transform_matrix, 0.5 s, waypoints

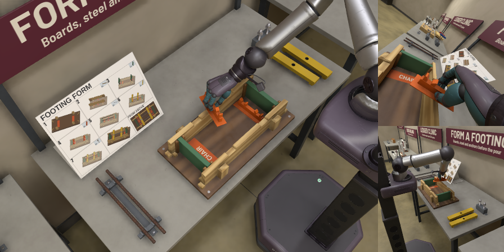R 484 255 983, 8 28 -96, 28 92 29, 9, tips 15 33 124, 23 58 125, 7 57 125, -10 42 56, -22 42 51. Base. Camera -44 867 2154, 38 -35 -85, -69 -72 -1
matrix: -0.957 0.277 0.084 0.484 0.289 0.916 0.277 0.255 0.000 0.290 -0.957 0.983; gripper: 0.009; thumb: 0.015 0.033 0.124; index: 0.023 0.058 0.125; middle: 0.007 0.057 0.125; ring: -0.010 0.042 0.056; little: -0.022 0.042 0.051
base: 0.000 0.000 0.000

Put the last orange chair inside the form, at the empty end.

matrix: -1.000 0.001 -0.001 0.418 0.001 0.958 0.286 0.363 0.001 0.286 -0.958 0.963; gripper: 0.000; thumb: 0.017 0.049 0.118; index: 0.023 0.050 0.122; middle: 0.006 0.049 0.121; ring: -0.011 0.042 0.056; little: -0.021 0.041 0.051
